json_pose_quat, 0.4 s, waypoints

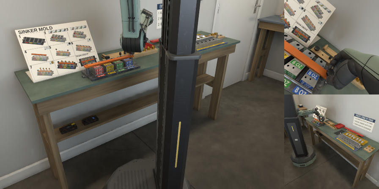R 50 -496 955, 1 -2 -100, 50 -87 2, 22, tips 18 35 148, 30 77 150, 7 76 149, -13 52 67. Base. Camera 126 900 1420, -9 -87 -49, -99 11 -1
{"arm": {"position": [0.050, -0.496, 0.955], "rotation": [0.012, 0.966, 0.256, 0.004], "gripper": 0.022, "thumb": [0.018, 0.035, 0.148], "index": [0.030, 0.077, 0.150], "middle": [0.007, 0.076, 0.149], "ring": [-0.013, 0.052, 0.067]}, "base": [0.000, 0.000, 0.000]}

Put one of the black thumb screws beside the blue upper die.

{"arm": {"position": [0.049, -0.496, 0.956], "rotation": [0.013, 0.966, 0.258, 0.003], "gripper": 0.027, "thumb": [0.019, 0.033, 0.148], "index": [0.031, 0.080, 0.150], "middle": [0.007, 0.078, 0.150]}}
